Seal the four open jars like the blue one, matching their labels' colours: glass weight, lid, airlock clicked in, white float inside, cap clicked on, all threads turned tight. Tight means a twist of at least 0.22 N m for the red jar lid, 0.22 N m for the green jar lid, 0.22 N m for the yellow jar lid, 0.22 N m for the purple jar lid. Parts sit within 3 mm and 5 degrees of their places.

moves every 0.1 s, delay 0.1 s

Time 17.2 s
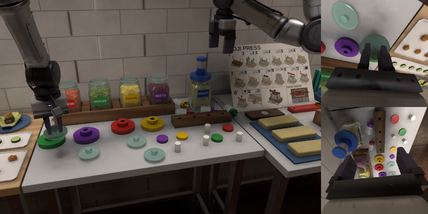C526 R555557492500600499532500405094e620537450 L416599426500600500408500460021e424479391

L490468554
L489471555
L489473556
L490476557
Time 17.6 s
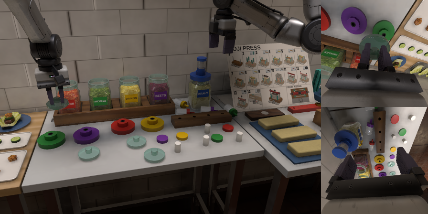C526 R555557492500600499532500405094e620537450 L411586449500600500408500460021e422479396

L489479559
L489483560e497520529
L488489561e498524536
L488496558
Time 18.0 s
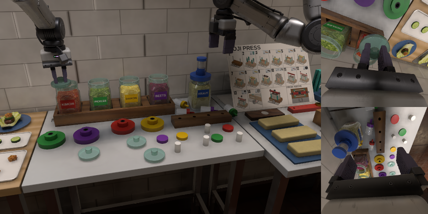C526 R555557492500600499532500405094e620537450 L407579474500600500408500460021e421487408

L492507544
L496514527
L498512511
hold
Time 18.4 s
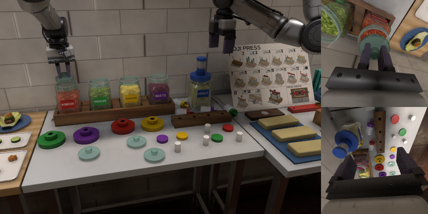C526 R556557492500600499532500405094e620537450 L405583487500600500408500460021e423496419

hold
L500500499
hold
hold
L500509500
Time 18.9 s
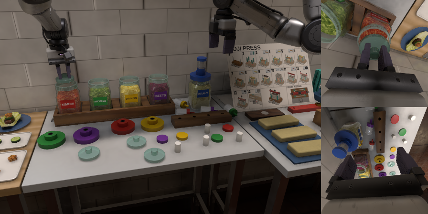C526 R555557492500600499532500405094e620537450 L405583487500600500408500460021e423496419

L500518500
L502522500
L501520499
L500517499
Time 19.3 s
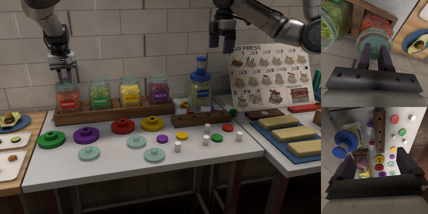C526 R555557492500600499532500405094e620537450 L405590487500600500408500460021e425501422

L500512499
L501506500
hold
hold
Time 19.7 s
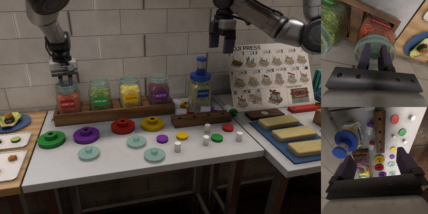C526 R555557492500600499532500405094e620537450 L405595487500600500408500460021e426502423

L500500500
hold
hold
hold
L500500500500500500513
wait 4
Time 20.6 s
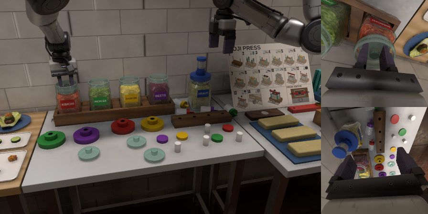C526 R555557492500600499532500405094e620537450 L405595487500600500408500460034e426502423

hold
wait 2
L500487500
L501475497
L509475480
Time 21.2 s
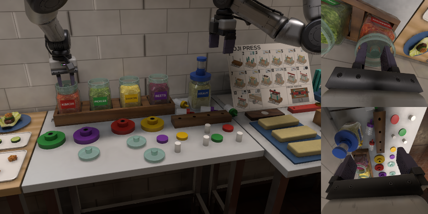C526 R555557492500600499532500405094e620537450 L405589487500600500408500460034e425499420

L520486461
L528496449
L530501446
L531505445
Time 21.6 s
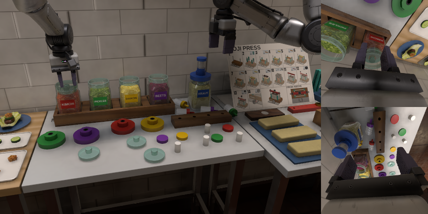C526 R555557492500600499532499405094e620537450 L415586468499600500408500460034e423489404

L531509444
L530513445
L529517447
L529522449
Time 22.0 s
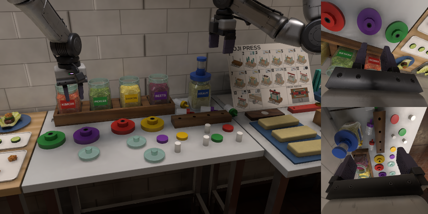C526 R555557492500600499532499405094e620537450 L428591445500600500408500460034e424481393

L528528451
L524536457
L520543464
L513541477
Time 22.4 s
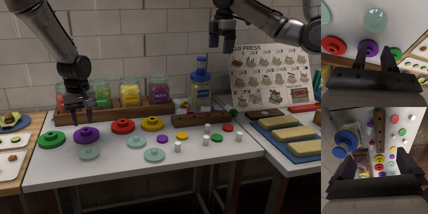C526 R555557492500600499532499405094e620537450 L438606426500600500408500460034e429487389

L506532489e510525505
L501518497
hold
hold
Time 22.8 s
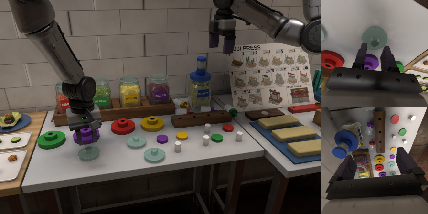C526 R555557492500600499532500405094e620537450 L440615423500600500408500460034e432494390

hold
L500508500
L499517500
L500521501
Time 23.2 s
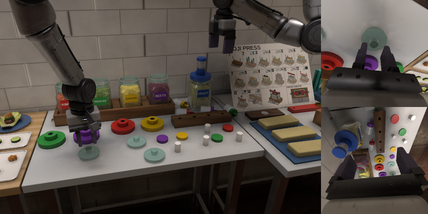C526 R555557492500600499532500405094e620537450 L439618423500600500408500460034e433497391

L500519501
L500515500
L500510499
L499505500
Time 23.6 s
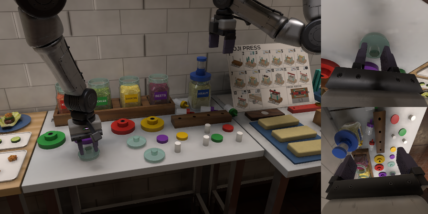C526 R555557492500600499532500405094e620537450 L439625423500600500408500460034e436502393

hold
hold
hold
L500500500500500500482
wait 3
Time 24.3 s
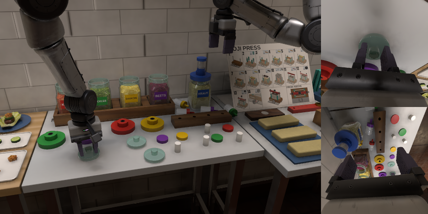C526 R555557492500600499532500405094e620537450 L439625423500600500408500461031e436503393

hold
hold
L500499500
L500492500
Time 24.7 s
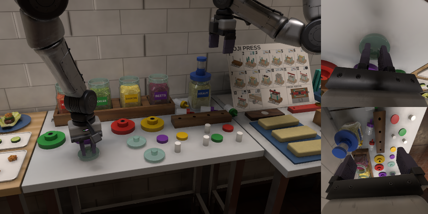C526 R555557492500600499532500405094e620537450 L439625423500600500408500460021e436503393

L500482501
L499466508
L498453519
L497448534
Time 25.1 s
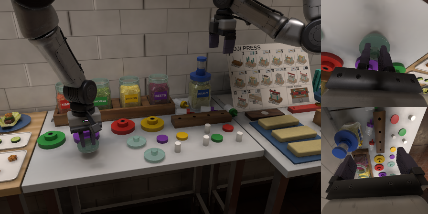C526 R555557492500600499532500405094e620537450 L439612427500600500408500460021e431493391

L497451544
L497456552
L496461555
L496465558
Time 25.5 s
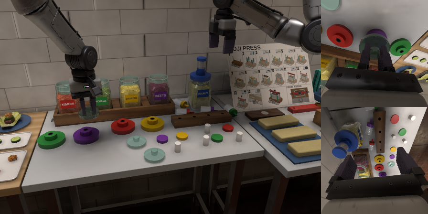C526 R555557492500600499532500405094e620537450 L438593447500600500408500460021e425486394

L496468560
L496472562
L496477563
L496484564
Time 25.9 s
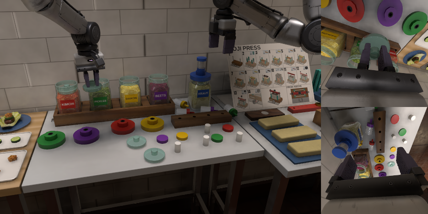C526 R555557492500600499532500405094e620537450 L436581473500600500408500460021e424492405

L496491563e503526543
L497504548e505523538
L498514530e507519527
L499513512
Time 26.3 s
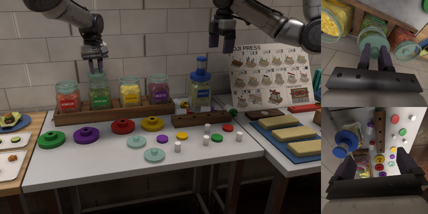C526 R555557492500600500532500405094e620537450 L435582494500600500408500460021e427502420

L500505503
hold
L500500499
L500501500
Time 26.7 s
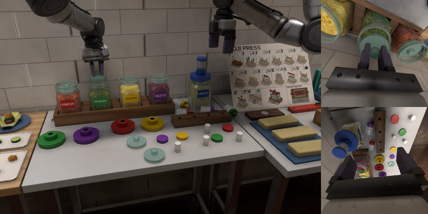C526 R555557492500600499532500405094e620537450 L435583495500600500408500460021e427503421

L500509500
L500517499
L500522499
L500521500
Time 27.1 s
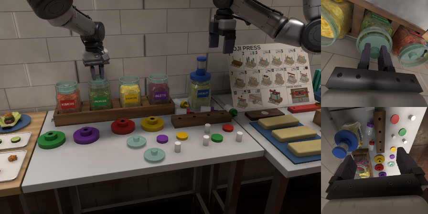C526 R555557492500600499532500405094e620537450 L435589495500600500408500460021e429506422

L500517500
L500511500
L500505500
hold
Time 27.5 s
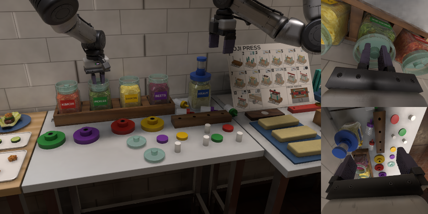C526 R555557492500600499532500405094e620537450 L435594495500600500408500461021e431509423

hold
L500501500500499500513
hold
L500501500500500500500
hold
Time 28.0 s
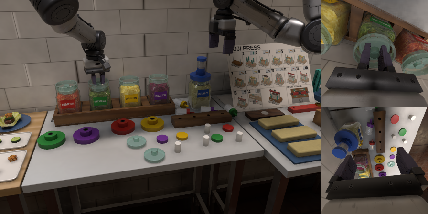C526 R555557492500600499532500405094e620537450 L435594495500600500408500460023e431509423

hold
hold
hold
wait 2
L500486500
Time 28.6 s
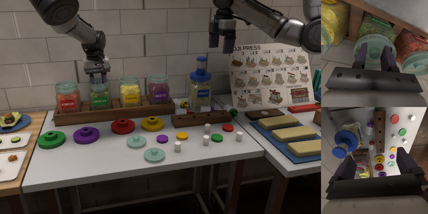C526 R555557492500600499532500405094e620537450 L435595495500600500408500460034e431509423

L502474497
L512475483
L525486467
L535496456
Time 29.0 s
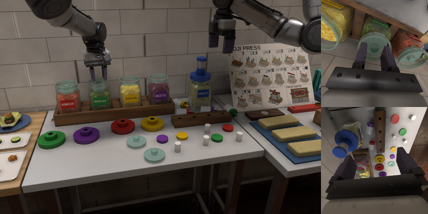C526 R555557492500600499532500405094e620537450 L440586488500600500408500460034e428503416

L537501453
L538506452
L537510452e503492475
L537513454
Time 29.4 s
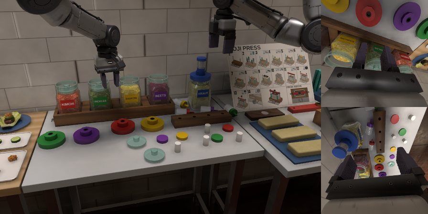C526 R555557492500600499532499405094e620537450 L456588468500600500408500460034e429499403

L536517455
L535523456
L533528458
L528537464
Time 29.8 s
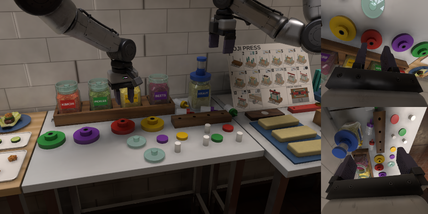C526 R555557492500600499532499405094e620537450 L470597449500600500408500460034e434502395

L523543471
L515540482
L507531491
L501517498
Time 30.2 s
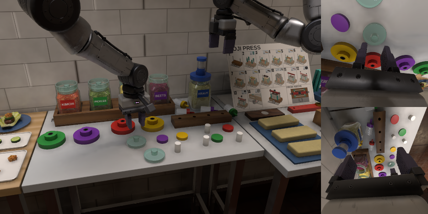C526 R556557492500600499532500405094e620537450 L477613440500600500408500460034e442510393

hold
L499500500
hold
hold
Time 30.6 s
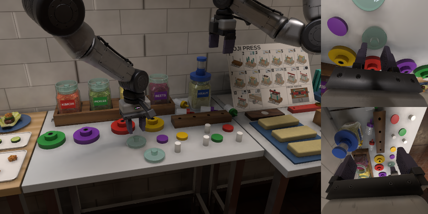C526 R555557492500600499532500405094e620537450 L477615440500600500408500460034e443511393

hold
L500508500
L500516500
L501520501
L500520501
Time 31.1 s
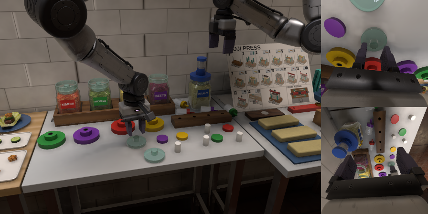C526 R555557492500600499532500405094e620537450 L477619440500600500408500460034e445514394

L500516500e504508507
L500510499
L500505500
hold
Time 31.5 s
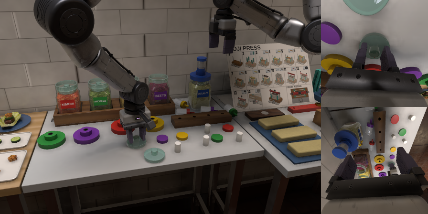C526 R555557492500600499532500405094e620537450 L477625440500600500408500460034e447517396

hold
hold
L500500500500500500482
hold
hold
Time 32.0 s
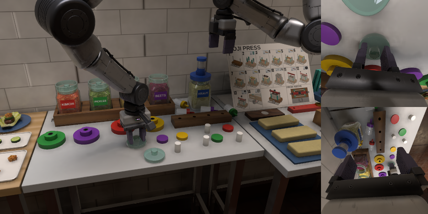C526 R555557492500600499532500405094e620537450 L477625440500600500408500460033e447517397

hold
hold
hold
L500498500
L500492500
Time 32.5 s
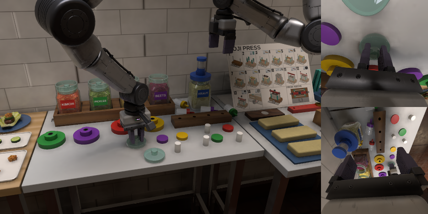C526 R555557492500600499532500405094e620537450 L477625440500600500408500460021e447517397

L499483501
L498468507
L496454515
L494450526
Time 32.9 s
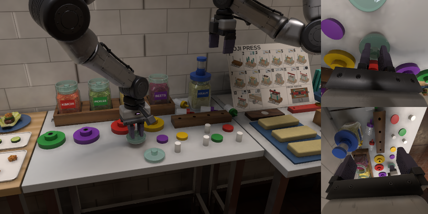C526 R555557492500600499532500405094e620537450 L477615442500600500408500460021e441511395

L492452536
L492456544
L492460547
L490465550
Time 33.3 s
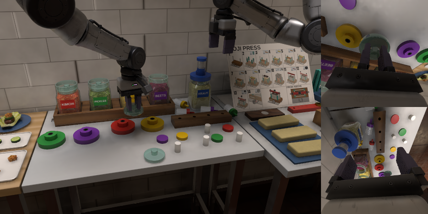C526 R555557492500600499532500405094e620537450 L474595458500600500408500460021e435507400

L490468552e492504530
L489471555e494506535
L489475555e497509537
L489483557e501513540
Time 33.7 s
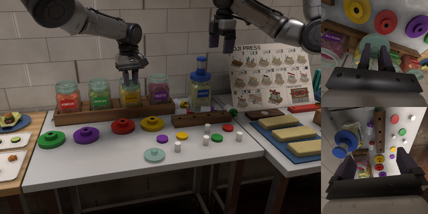C526 R555557492500600499532500405094e620537450 L469582480500600500408500460021e433509414

L489491556e504514542
L492504543e507512533
L495514526
L498513509
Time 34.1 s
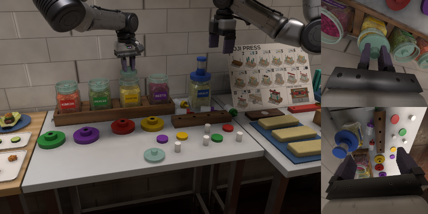C526 R555557493500600500532500405094e620537450 L466581501500600500408500460021e436515428

hold
L500500500
hold
L501501500
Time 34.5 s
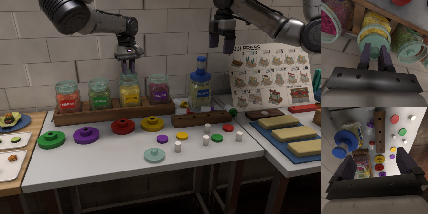C526 R555557492500600499532500405094e620537450 L465583502500600500408500460021e436515429

L500509500
L500517500
L500522500
L500521500
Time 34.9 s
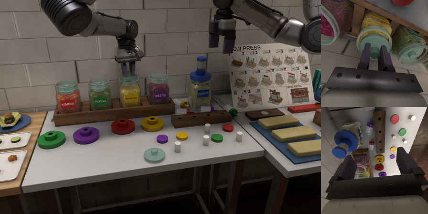C526 R555557492500600499532500405094e620537450 L466588502500600500408500460021e438518429

L500517499
L500511499
L500505500
hold
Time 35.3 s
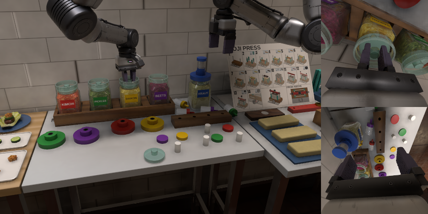C526 R555557492500600499532500405094e620537450 L466594502500600500408500460021e440519430

hold
hold
L500501500500500500513
hold
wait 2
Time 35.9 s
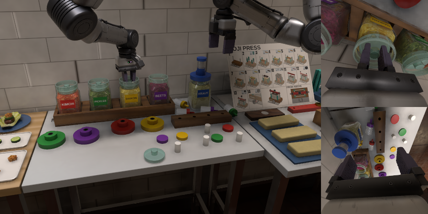C526 R555557492500600499532500405094e620537450 L466595502500600500408500460029e440519430

hold
hold
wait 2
L500486500
L501474497
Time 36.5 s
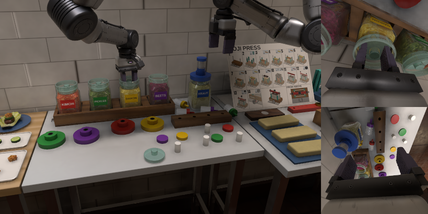C526 R556557492500600499532500405094e620537450 L466593502500600500408500460034e440519429

L506475480
L514486459
L520495444
L521500442e495486461
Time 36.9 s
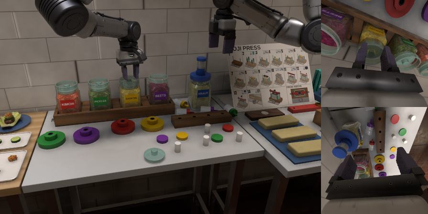C526 R555557492500600499532499405094e620537450 L471586487500600500408500460034e436514418

L520503442
L520505442
L521508441
L521511441
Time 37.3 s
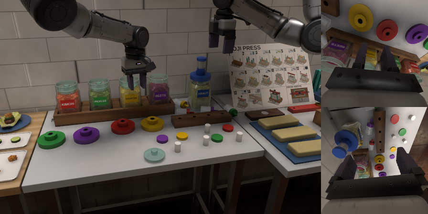C526 R555557492500600499532499405094e620537450 L479587463500600500408500460034e436508402

L520513442
L520516443
L519521445
L519527448e511499481
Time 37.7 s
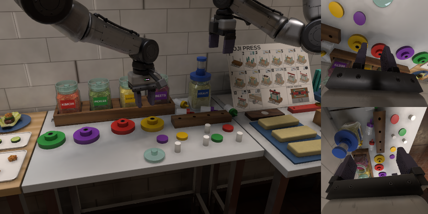C526 R555557492500600499532499405094e620537450 L487594438500600500408500460034e439504389

L517534453
L514540461
L510538474
L505531487
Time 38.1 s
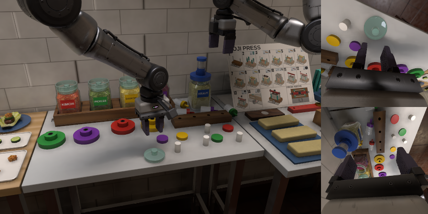C526 R555557492500600499532499405094e620537450 L493610422500600500408500460034e446508384

L500517497
L499506500
L500500500
hold
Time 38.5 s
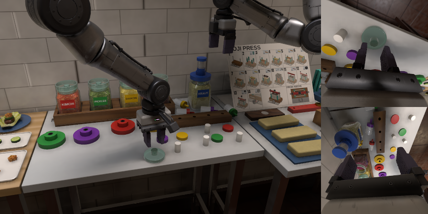C526 R555557492500600499532500405094e620537450 L493615421500600500408500460034e448511385

hold
hold
L500508500
L500517500
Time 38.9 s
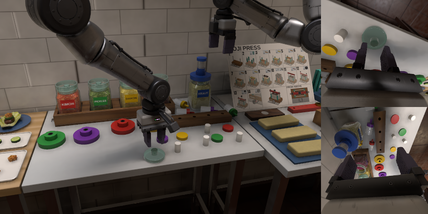C526 R555557492500600499532500405094e620537450 L494616421500600500408500460034e449511385

L500521501
L500519501
L500515500
L500511499
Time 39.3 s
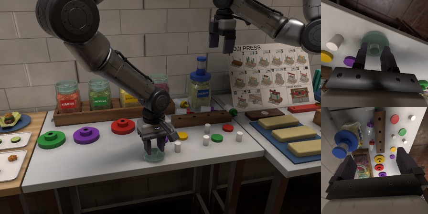C526 R555557492500600499532500405094e620537450 L494624421500600500408500460034e453516386

L500506500
hold
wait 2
L500500499500500500482
hold
